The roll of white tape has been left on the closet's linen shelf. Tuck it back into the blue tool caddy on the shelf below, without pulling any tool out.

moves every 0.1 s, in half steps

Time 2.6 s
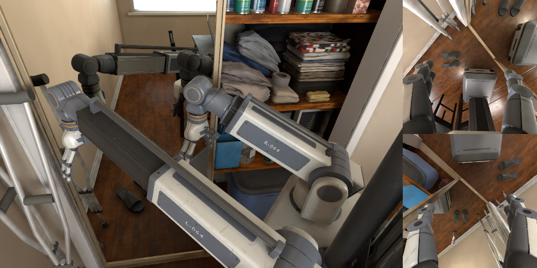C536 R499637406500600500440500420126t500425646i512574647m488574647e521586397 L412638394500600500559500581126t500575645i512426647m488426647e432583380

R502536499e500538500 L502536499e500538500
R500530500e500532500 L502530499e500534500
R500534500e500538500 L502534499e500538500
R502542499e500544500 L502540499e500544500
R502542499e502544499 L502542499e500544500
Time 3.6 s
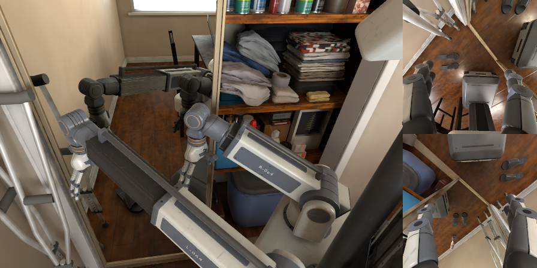C536 R499659406500600500440500420126t500425646i512574647m488574647e521608397 L412661394500600500559500581126t500575645i512426647m488426647e432605380

R502540499e500542500 L502538499e500542500
R500538500e500540500 L502538499e500540500
R500540500e500542500 L502540499e500542500
R502542499e500544500 L500542500e500544500
R502542499e502544499 L500540500e500542500
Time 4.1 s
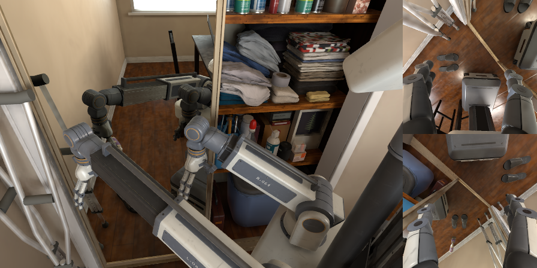C536 R499671406500600500440500420126t500425646i512574647m488574647e521620397 L412673394500600500559500581126t500575645i512426647m488426647e432617380

R502540499e500544500 L502540499e500544500
R502542499e500544500 L502542499e502544499
R502540499e500542500 L502540499e500542500
R500532500e500534500 L502532499e500534500
R500532500e500534500 L502530499e500534500
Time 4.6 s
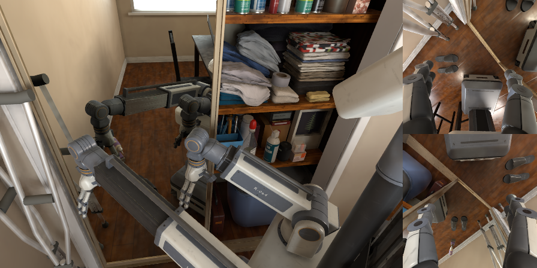C536 R499682406500600500440500420126t500425646i512574647m488574647e521631397 L412683394500600500559500581126t500575645i512426647m488426647e432628380

R503532501e500536500 L500530500e500534500
R503528501e500532500 L500528500e500532500
R502520499e500524500 L502522499e500526500
R500514500 L502514499
R500510500e500512500 L502506499e501508502
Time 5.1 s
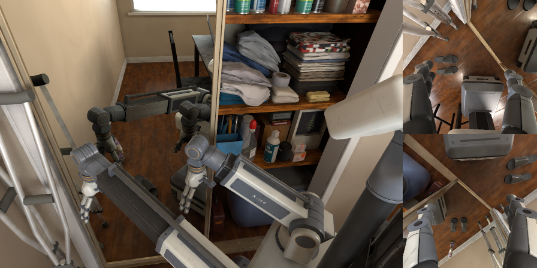C536 R499688406500600500440500420126t500425646i512574647m488574647e521638397 L412690394500600500559500581126t500575645i512426647m488426647e432635380

hold
R502500499
hold
hold
R498476504499504510500t500501500i500499500m500499500
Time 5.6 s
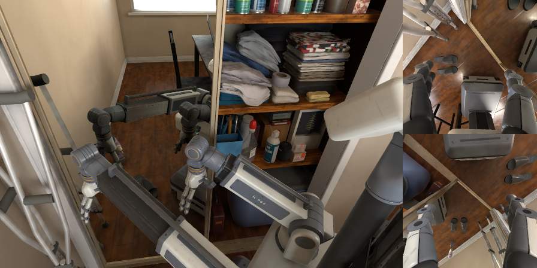C536 R499689406500600500440500420126t500425646i512574647m488574647e521639397 L412691394500600500559500581126t500575645i512426647m488426647e432635380

R497448509497508521500t500510500i500490500m500490500
R498420516495510529500t500512500i500488500m500488500
R501404516492514536500t500511500i500489500m500489500
R506396517491516537500t500508499i500490499m500490499
R514394517489514538500t500506500i500496500m500496500
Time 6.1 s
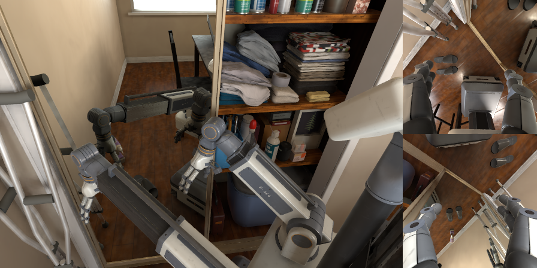C536 R498668410473596496435479427104t500439646i512560647m488560647e532624402 L412691394500600500559500581126t500575645i512426647m488426647e431635380

R522394519485514539500t500505500i500496500m500496500
R530398521481514541500t500503502i500494501m500494501
R539402523477514541500t500498500i500498500m500498500
R547406524472512542500t500502500i500497500m500497500
R556412531466512543500t500518500i500487500m500487500
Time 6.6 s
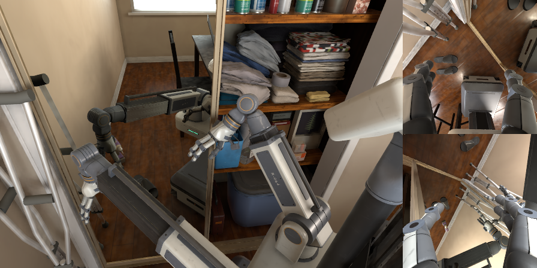C536 R506641416439578485441443443095t500442646i512554647m488554647e554612411 L412691394500600500559500581126t500575645i512426647m488426647e431635380

R562418536465510545500t500504500i500498500m500498500
R568424539463510543500t500497499i500504499m500504499
R574430540462512541500
R579438541462516537500
R585446543462518534500
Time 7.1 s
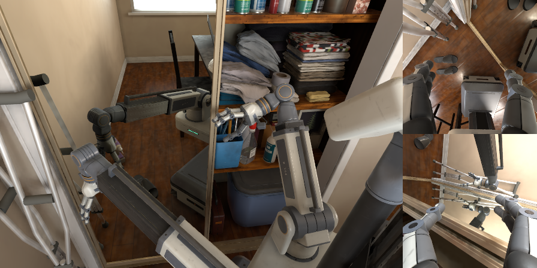C536 R524621426413542474464410474094t500444646i512554646m488554646e580613424 L412691394500600500559500581126t500575645i512426647m488426647e431635380

R586450544460520531500i500501500m500501500
R586456549458522527500
R587460553455526527500
R586466556451532524500
R585470557448536519500
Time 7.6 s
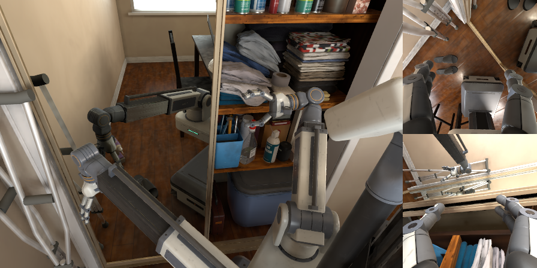C536 R546609440402510485487402517095t500444646i512555646m488555646e602619429 L412691394500600500559500581126t500575645i512426647m488426647e431635380

R584472560445538519500
R584476563443540518500
R581482562442542516500
R576484563442544514500
R574486562442546514500
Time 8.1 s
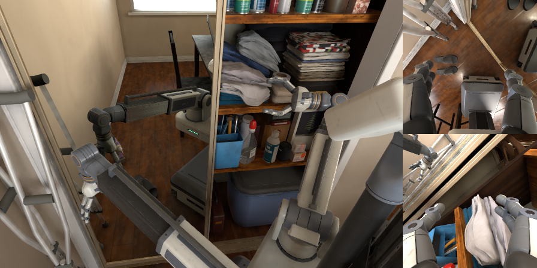C536 R568603457402497522516424563095t500444646i512555646m488555646e618621426 L412691394500600500559500581126t500575645i512426647m488426647e431635380

R570488560442546514500
R567490559443546511500
R567490559442546509500
R564490558442546509500
R563492560442546509500
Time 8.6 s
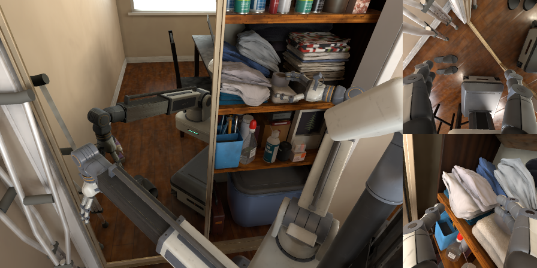C536 R586601474420511558553467578095t500444646i512555646m488555646e625612423 L412691394500600500559500581126t500575645i512426647m488426647e432635380

R560492559443546508500
R556492554448542508500
R548492548453536509500
R536494534466528506500
R523496521478518503500
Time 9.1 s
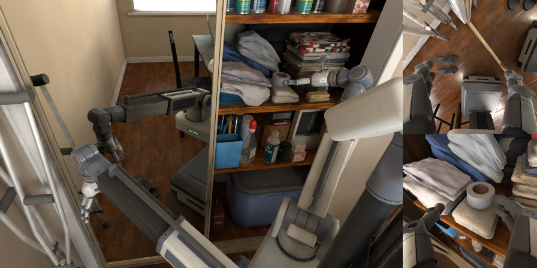C536 R601600488441536573579504561095t500443646i512555646m488555646e627597429 L412691394500600500559500581126t500575645i512426647m488426647e432635380

R511498510489510502500
R504498502
hold
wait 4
R501496497
hold
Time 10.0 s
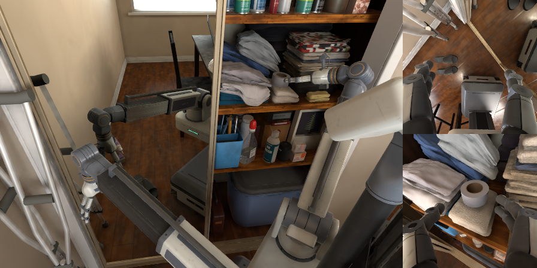C536 R602600490444539573581508558095t500443646i512555646m488555646e627595430 L412691394500600500559500581126t500575645i512426647m488426647e432635380

hold
hold
R485508510495502496500
R472518523490508492500
R470520538486514490500
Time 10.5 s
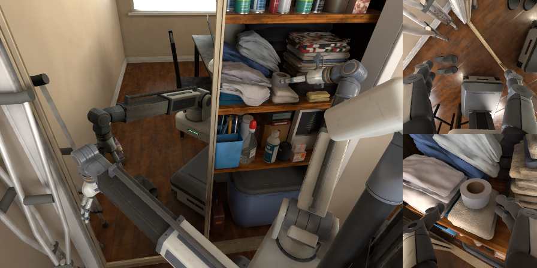C536 R598603493448544573584508554095t500443646i512555646m488555646e623595432 L412691394500600500559500581126t500575645i512426647m488426647e432635380

R475520550485518488500
R479516552485518488500
R484512546486516490500t500505500i500495500m500495500
R491506534490512492500t500513500i500487500m500487500
R494502523495508496500t500512500
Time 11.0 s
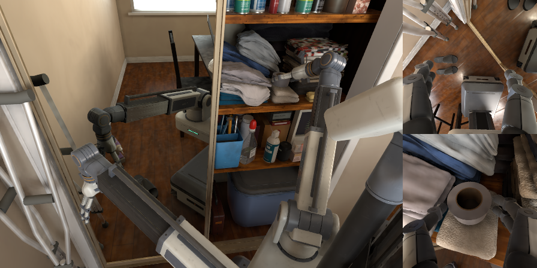C536 R594607505462556573591506542086t500448646i512551646m488551646e612591443 L412691394500600500559500581126t500575645i512426647m488426647e432635380

R497500509497504499500i500489500m500489500
Rt500497500i500495500m500495500
Ri500497500
Rt500505500i500492500m500492500
Rt500515499i500487499m500487499
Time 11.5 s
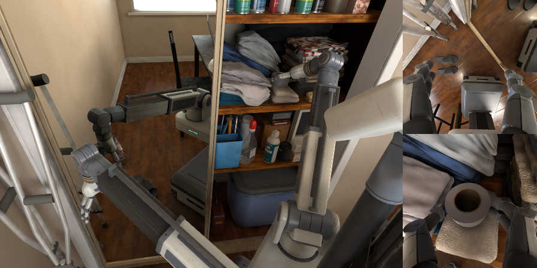C536 R594607506464557573591506540072t500452646i512541646m488540646e611591444 L412691394500600500559500581126t500575645i512426647m488426647e432635380

Rt500517499i500485499m500486499
Rt500517498i500485498m500486498
Rm500486498
hold
Rt500517499
hold
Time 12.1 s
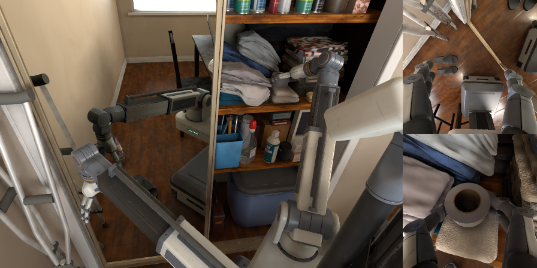C536 R594607506464557573591506540070t500452645i512540647m488539646e611591444 L412691394500600500559500581126t500575645i512426647m488426647e432635380

R503488491503496501500
R510470479508488502500
R519464452521472499500
R527474420538452492500
R524490401548440483500
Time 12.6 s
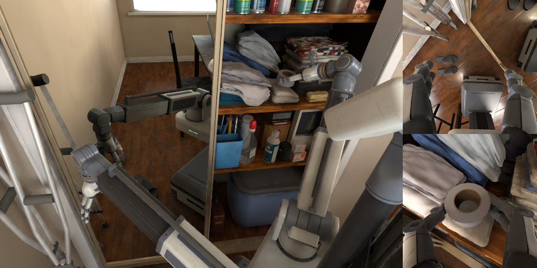C536 R597602496450547572581496558070t500452645i512540647m488539646e620592436 L412691394500600500559500581126t500575645i512426647m488426647e432635380

R510502398553438475500
R494518406553438468500
R483532415553440463500
R469546427549442458500
R456558440545446452500
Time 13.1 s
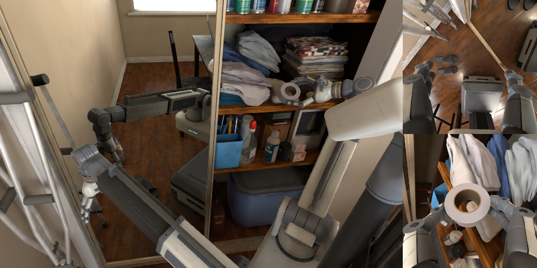C536 R595608472426535557532445577070t500452645i512540647m488539646e629604423 L412691394500600500559500581126t500575645i512426647m488426647e431635380

R447568456543448446500
R442572469541450442500
R435574478537452440500
R431574485535454437500
R431570492531456434500
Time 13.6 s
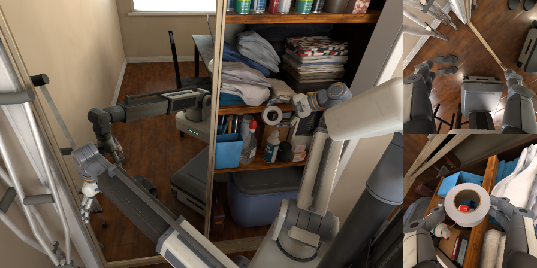C536 R576631464431561539457422546070t500452645i512540646m488539646e614611424 L412691394500600500559500581126t500575645i512426647m488426647e432635380

R430566498526458430500
R429560501524462427500
R430554502522466424500
R431548504524472423500
R433540503525476422500
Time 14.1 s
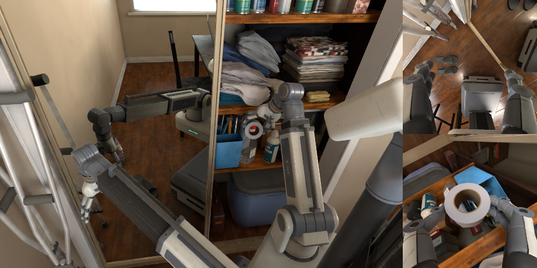C536 R560646465467587538409460513070t500452645i512540646m488539646e582611425 L412691394500600500559500581126t500575645i512426647m488426647e432635380

R439534501525480424500
R443530501525484432500
R455522501522488445500
R468512499515492461500
R483504499509496477500
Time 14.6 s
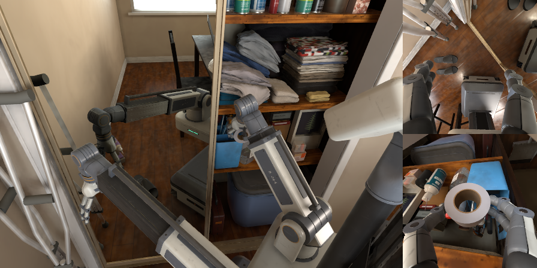C536 R547654465512583554401517497070t500452645i512540646m488539646e552619417 L412691394500600500559500581126t500575645i512426647m488426647e432635380

R493500497
R501498497502500499500
hold
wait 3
R503498501
hold
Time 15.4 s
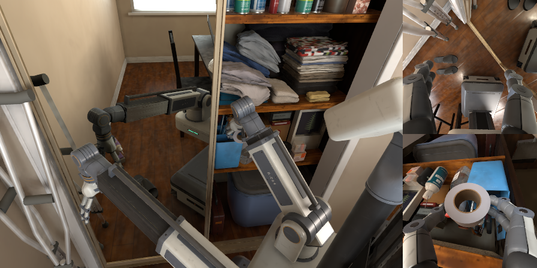C536 R546654465514582555402518497070t500452645i512540646m488539646e550620417 L412691394500600500559500581126t500575645i512426647m488426647e432635380

hold
hold
R498502518504496499500
R495506539509490499500
R492510550512490500500
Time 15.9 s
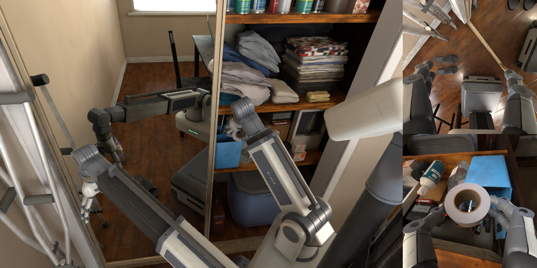C536 R546655471512580559402519493070t500452645i512540646m488539646e550621419 L412691394500600500559500581126t500575645i512426647m488426647e432635380

R490514551513490501500
R488524548511494502500
R489532543509498503500
R490538533505500504500
R491544523500504507500
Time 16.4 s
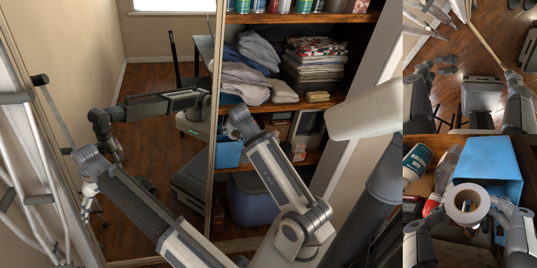C536 R542664483508576564402517492070t500452645i512540646m488539646e550629425 L412691394500600500559500581126t500575645i512426647m488426647e432635380

R491544515494506513500
R489542509491508520500
R491532504489508524500
R489522502489506526500
R493514500490506521500
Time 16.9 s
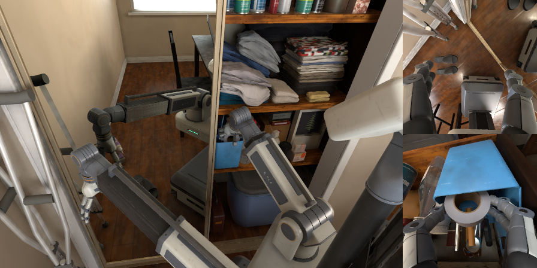C536 R539674485497582557400497498070t500452645i512540646m488539646e552635430 L412691394500600500559500581126t500575645i512426647m488426647e432635380

R494508499493504514500
R499502498495502508500
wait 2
Rt500513499i500489499m500489499
Rt500504500i500496500m500496500
Rt500499500i500501500m500501500
Rt500498500i500502500m500502500
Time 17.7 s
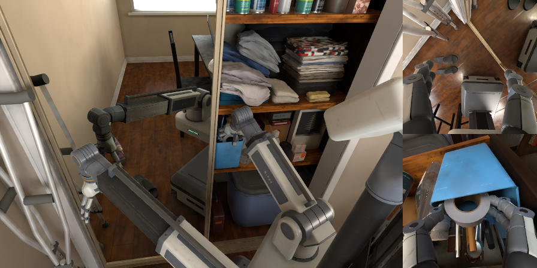C536 R539675485494583555400493500072t500451645i512540647m488540647e554635432 L412691394500600500559500581126t500575645i512426647m488426647e432635380

Rt500497500i500503500m500503500
Rt500496500i500504500m500504500
Ri500507500m500508500
hold
Rt500497500
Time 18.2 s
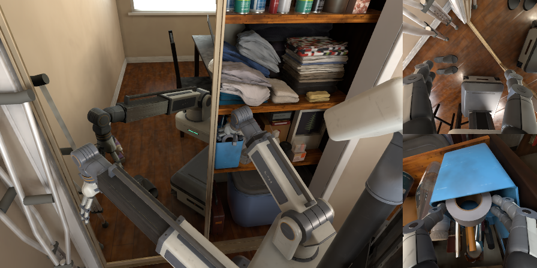C536 R538675485494583555400493500082t500449645i512548647m488548647e553635432 L412691394500600500559500581126t500575645i512426647m488426647e432635380

Rm500502500
R502496499t500496500
R505480492
R506464484t500496500
R512458466498502497500t500496500
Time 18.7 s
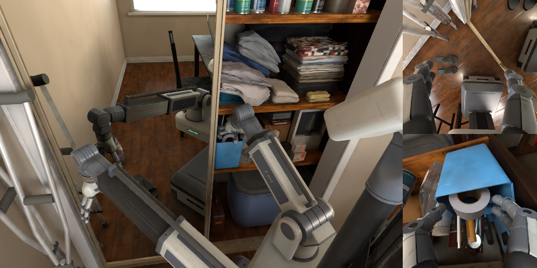C536 R539671483494583555400493500086t500446646i512548647m488549647e554632430 L412691394500600500559500581126t500575645i512426647m488426647e432635380

R513458451496504493500t500499500
R515454438492506491500t500504500
R513452427489506490500t500505500
R512454423487506492500
R510460427488504493500
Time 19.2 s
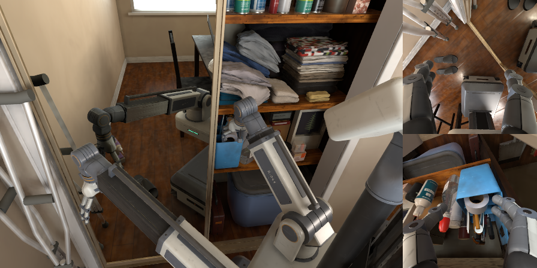C536 R543659464503588548400501505083t500449646i512548647m488549647e553622420 L412691394500600500559500581126t500575645i512426647m488426647e432635380

R508468442492504495500
R505478461493502497500
R501488480
hold
hold
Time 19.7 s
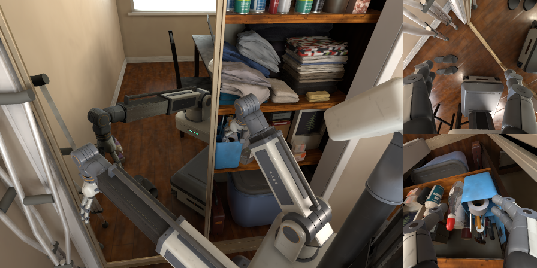C536 R544655457505589544400503506082t500449646i512548647m488549647e552617415 L412691394500600500559500581126t500575645i512426647m488426647e432635380

R502498499
hold
hold
hold
hold
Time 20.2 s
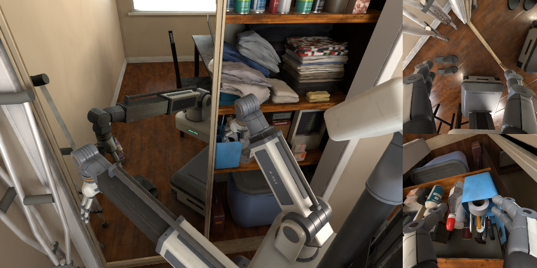C536 R544655457505590544400503506082t500449646i512548647m488549647e552617415 L412691394500600500559500581126t500575645i512426647m488426647e432635380

hold
hold
hold
hold
hold
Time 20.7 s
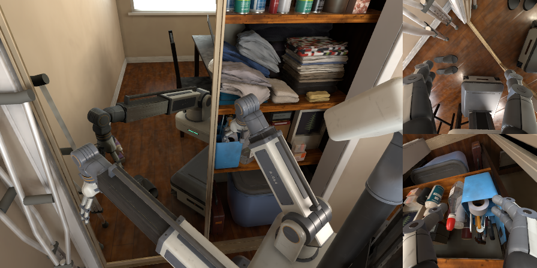C536 R544655457505590544400503506082t500449646i512548647m488549647e552617415 L412691394500600500559500581126t500575645i512426647m488426647e432635380

done
